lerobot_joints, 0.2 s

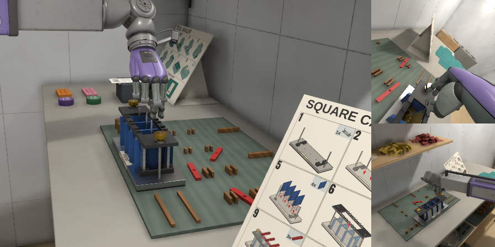R joints -10 88 154 -36 -99 105, 676 -1 968, 0 -1 -100, -11 -99 1, 13, tips 15 34 122, 24 62 123, 6 62 123, -9 31 78, -19 33 70. Torso joints 690. Base. Camera 343 -800 1229, 43 84 -32, 90 -44 4
{"j1.pos": -10.1, "j2.pos": 88.0, "j3.pos": 154.0, "j4.pos": -36.0, "j5.pos": -98.6, "j6.pos": 104.6, "grip.pos": 14, "thumb_x.pos": 14.9, "thumb_y.pos": 33.7, "thumb_z.pos": 122.1, "index_x.pos": 23.9, "index_y.pos": 61.9, "index_z.pos": 122.7, "middle_x.pos": 6.0, "middle_y.pos": 62.1, "middle_z.pos": 122.6, "ring_x.pos": -8.7, "ring_y.pos": 31.3, "ring_z.pos": 78.3, "little_x.pos": -18.6, "little_y.pos": 32.5, "little_z.pos": 70.5, "t1.pos": 690.4, "forward.pos": 0.0, "left.pos": 0.0, "turn_left.pos": 0.0}

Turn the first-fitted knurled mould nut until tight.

{"j1.pos": -11.6, "j2.pos": 88.0, "j3.pos": 137.7, "j4.pos": -36.8, "j5.pos": -93.3, "j6.pos": 98.0, "grip.pos": 14, "thumb_x.pos": 15.0, "thumb_y.pos": 33.5, "thumb_z.pos": 122.2, "index_x.pos": 24.1, "index_y.pos": 61.6, "index_z.pos": 123.1, "middle_x.pos": 5.9, "middle_y.pos": 62.3, "middle_z.pos": 122.7, "ring_x.pos": -8.8, "ring_y.pos": 31.2, "ring_z.pos": 77.3, "little_x.pos": -17.6, "little_y.pos": 32.3, "little_z.pos": 70.4, "t1.pos": 690.4, "forward.pos": -0.1, "left.pos": 0.1, "turn_left.pos": 0.0}
